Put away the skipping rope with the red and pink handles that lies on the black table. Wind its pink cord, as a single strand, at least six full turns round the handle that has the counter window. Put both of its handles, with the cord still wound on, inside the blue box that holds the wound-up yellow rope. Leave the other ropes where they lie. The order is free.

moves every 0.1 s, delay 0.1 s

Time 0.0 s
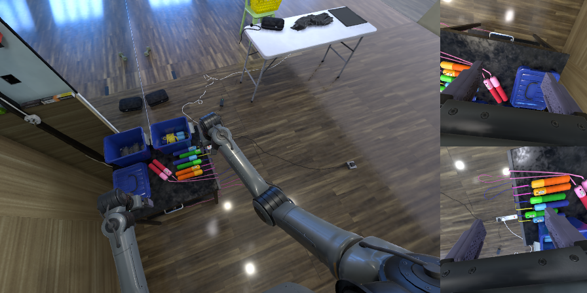C563 R490686341500600500406500467094e540637266 L408700271500600500406500467094e448652190 E481563

hold
B500500498
B501501492
B502501484
B503502475
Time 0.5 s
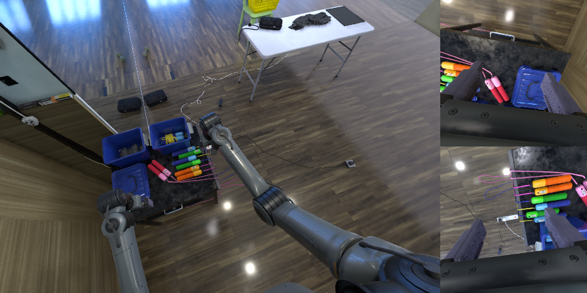C563 R490686341500600500406500467094e540637266 L408700271500600500406500467094e448652190 E481563

B504502467
B506503460
B507504453
B507504446
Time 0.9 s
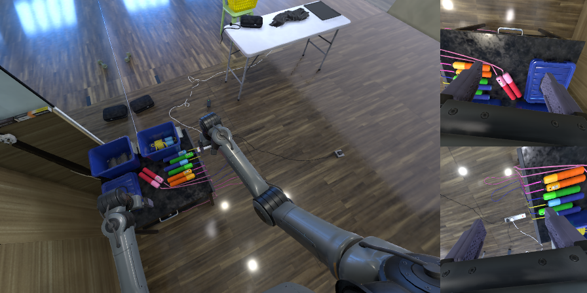C563 R490686341500600500406500467094e540637266 L408700271500600500406500467094e448652190 E481563

B507504440
B508505435
B509505431
B510505426
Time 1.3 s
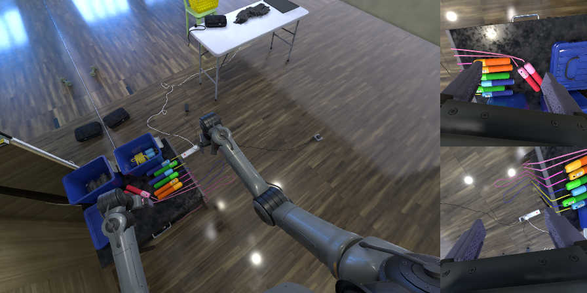C563 R490686341500600500406500467094e540637266 L408700271500600500406500467094e448652190 E481563

B510505423
B510506420
B511506419
B511506419
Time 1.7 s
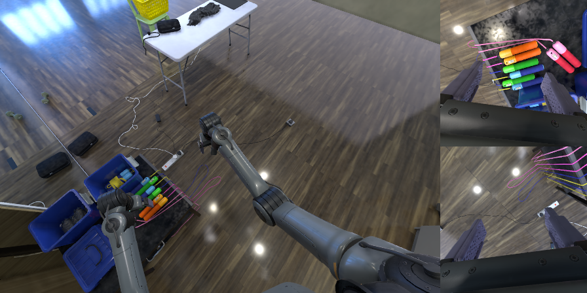C563 R490686341500600500406500467094e538637267 L408700271500600500406500467094e449652188 E481563

B511505418
B511505419
B510506421
B510506424
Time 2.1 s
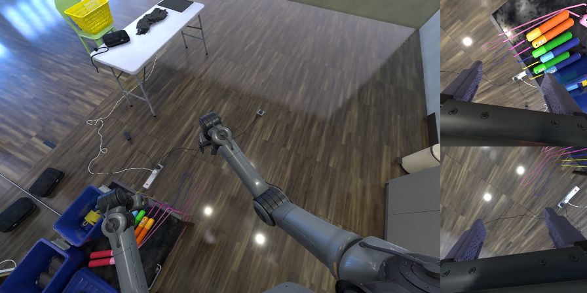C563 R490686341500600500406500467094e540637266 L408700271500600500406500467094e448652190 E480563

B509505427
B509504431
B508504436
B508505442
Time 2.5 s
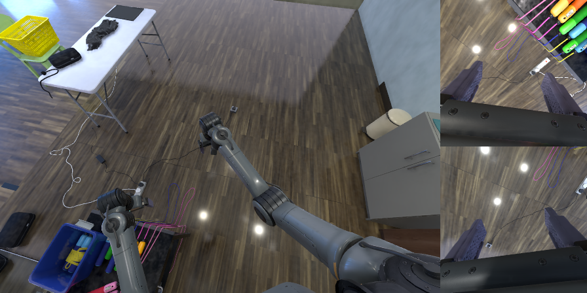C563 R490686341500600500406500467094e540637266 L408700271500600500406500467094e448652190 E480563

B507504448
B506503455
B505503462
B504503469
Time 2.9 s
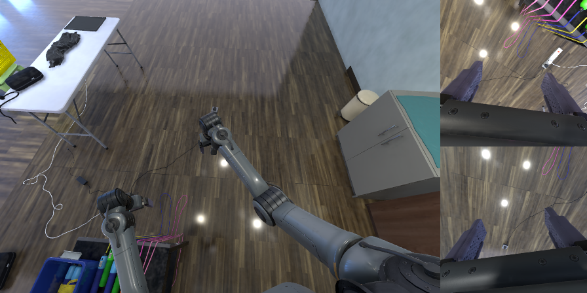C563 R490686341500600500406500467094e540637266 L408700271500600500406500467094e448652190 E480563

B503502477
B502501485
B501500493
hold
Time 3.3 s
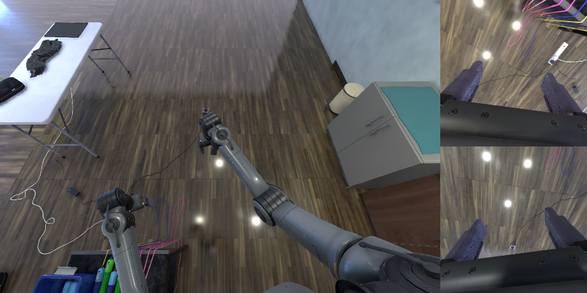C563 R490686341500600500406500467094e540637266 L408700271500600500406500467094e448652190 E480563

hold
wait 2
E505500
E523501
E552502
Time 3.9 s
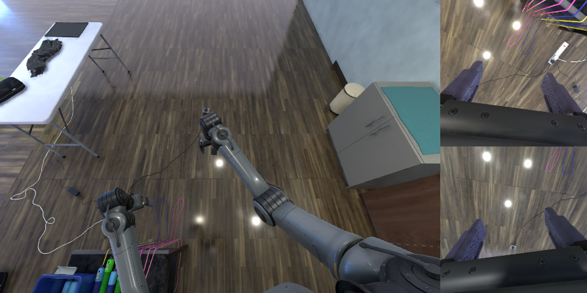C563 R493686341500600500405500469094e541637265 L409700273500600500405500469094e447652192 E482563

E586504
E615505
E635506
E642506
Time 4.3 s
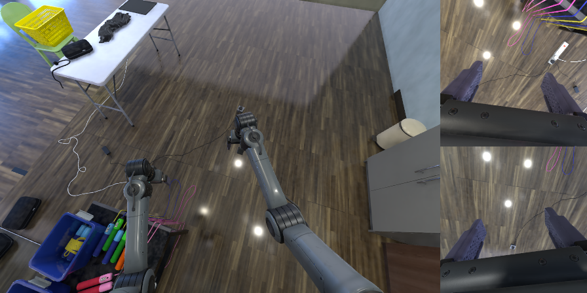C564 R539686334500600500401500513094e550637245 L435699308500600500401500513094e434652218 E507564

E636506
E617505
E588504
E553503
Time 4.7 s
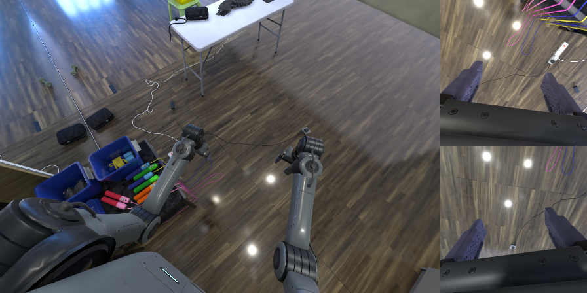C565 R585686300500600500421500562094e549636217 L482699331500600500421500562094e435652254 E538566

hold
hold
hold
hold
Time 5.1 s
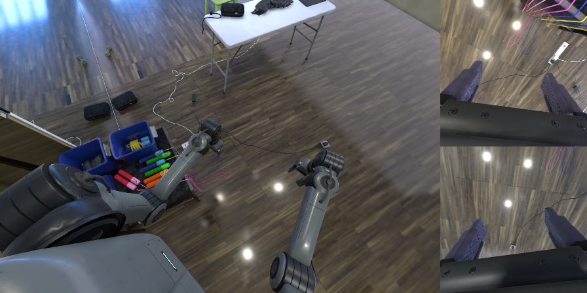C566 R590685293500600500427500568094e547636213 L491699332500600500427500568094e437651260 E543566

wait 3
R500503500 L500503500
R500507500e500507500 L500507500e500507500
R500513500e500514500 L500513500e500514500
R500517500e500519500 L500517500e500519500
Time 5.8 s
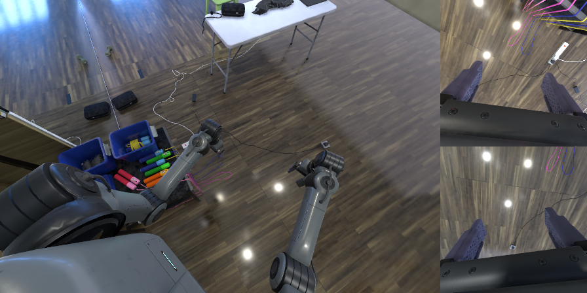C566 R590686293500600500427500568094e547636213 L491699332500600500427500568094e437651260 E543566

R500521500e500520500 L500521500e500520500
R500525500e500521500 L500525500e500521500
R500525500e500521500 L500525500e500521500
R500522500e500521500 L500522500e500521500
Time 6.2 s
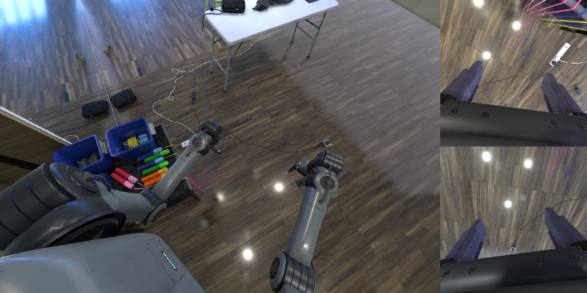C566 R590687293500600500427500568094e547636213 L491700333500600500427500568094e437651260 E543566

R500520500e500521500 L500520500e500521500
R500520500e500521500 L500520500e500521500
R500521500e500521500 L500521500e500521500
R500521500e500521500 L500521500e500521500
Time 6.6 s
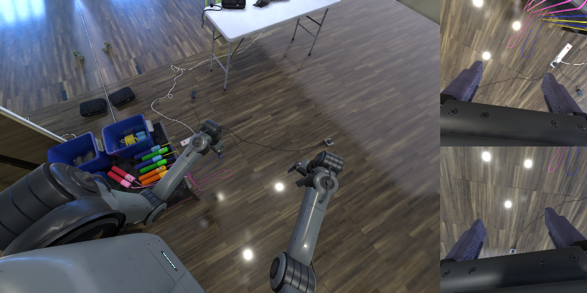C566 R590687293500600500427500568094e547636213 L491700333500600500427500568094e437651259 E543566

R500522500e500521500 L500521500e500521500
R500520500e500521500 L500520500e500521500
R500520500e500521500 L500520500e500521500
R500520500e500521500 L500521500e500521500
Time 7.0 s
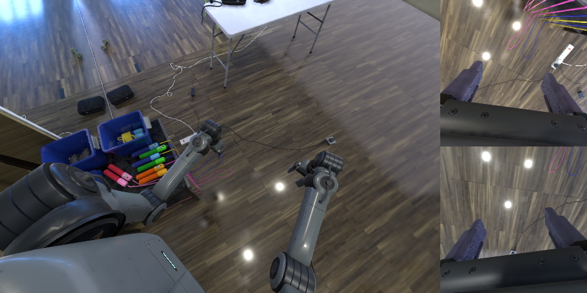C566 R590687293500600500427500568094e547636213 L491700333500600500427500568094e437651259 E543566

R500521500e500521500 L500521500e500521500
R500522500e500521500 L500522500e500521500
R500521500e500521500 L500520500e500521500
R500520500e500521500 L500520500e500521500
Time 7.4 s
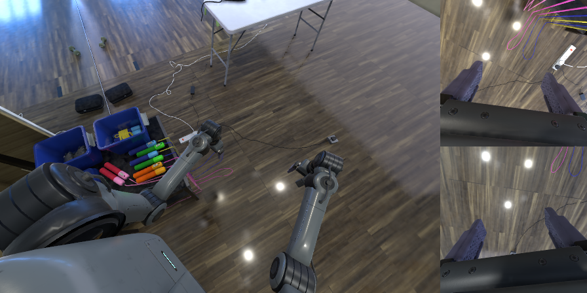C566 R590687293500600500427500568094e547636213 L491700333500600500427500568094e437651259 E543566

R500520500e500521500 L500521500e500521500
R500521500e500521500 L500521500e500521500
R500520500e500521500 L500520500e500521500
R500517500e500521500 L500517500e500521500
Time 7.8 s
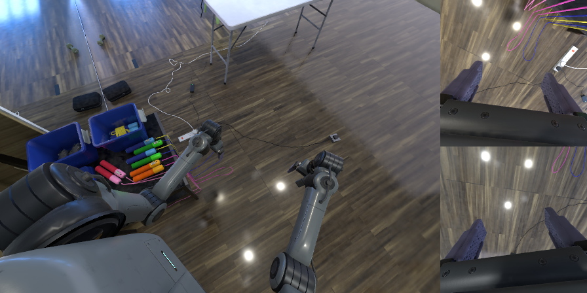C566 R590687293500600500427500568094e547636213 L491700333500600500427500568094e437651260 E543566

R500512500e500518500 L500512500e500518500
R500507500e500511500 L500507500e500511500
hold
hold
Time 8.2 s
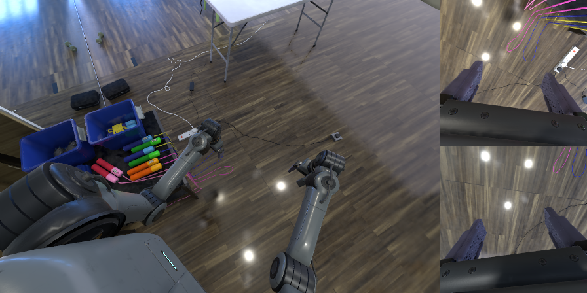C566 R590685293500600500427500568094e547636213 L491698333500600500427500568094e437651260 E543566

L475504498507508499460
L450506495513517498460
L435505489512520502460
L434500487508520506500
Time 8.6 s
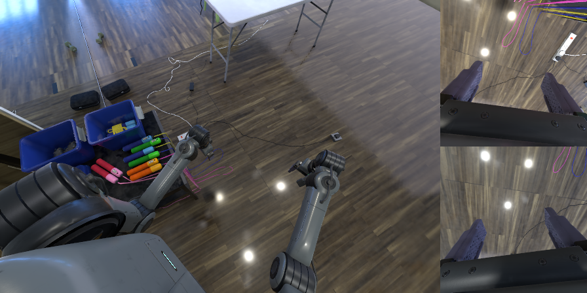C566 R590685292500600500427500568094e547636213 L473700330502599513442490581087e424651247 E543566

L434497487504520510460
L432497486501519513471
L429496485499519515500
L429496484497519515500
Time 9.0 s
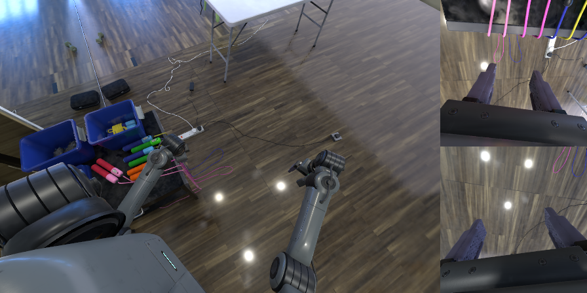C566 R590685293500600500427500568094e547636213 L443698324489598518472480594044e409645233 E543566

L431497484495519515500
L432498485495518515500
L432499486495518514500
L432501485494518513500
